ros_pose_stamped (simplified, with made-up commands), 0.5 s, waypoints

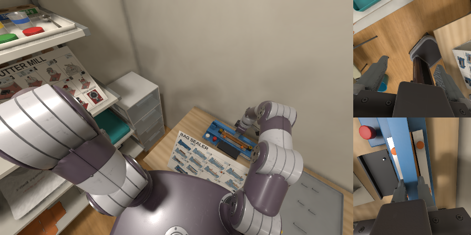R 530 -288 143, 0 0 -100, 88 -47 0, 24. L 173 411 391, 0 1 -100, 48 -88 0, 94. Base. Camera 15 17 905, 59 13 -80, 22 -97 0
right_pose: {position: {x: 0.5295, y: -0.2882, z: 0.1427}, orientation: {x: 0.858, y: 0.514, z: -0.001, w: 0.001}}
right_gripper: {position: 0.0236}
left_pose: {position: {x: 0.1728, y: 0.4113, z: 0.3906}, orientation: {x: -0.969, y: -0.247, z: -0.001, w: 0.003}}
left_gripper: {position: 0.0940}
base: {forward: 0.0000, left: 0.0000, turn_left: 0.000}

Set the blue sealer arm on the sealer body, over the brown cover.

right_pose: {position: {x: 0.5353, y: -0.2833, z: 0.1404}, orientation: {x: 0.849, y: 0.528, z: -0.001, w: -0.002}}
right_gripper: {position: 0.0000}
left_pose: {position: {x: 0.1723, y: 0.4107, z: 0.3908}, orientation: {x: -0.969, y: -0.247, z: -0.002, w: 0.003}}
base: {forward: 0.0000, left: 0.0001, turn_left: 0.000}
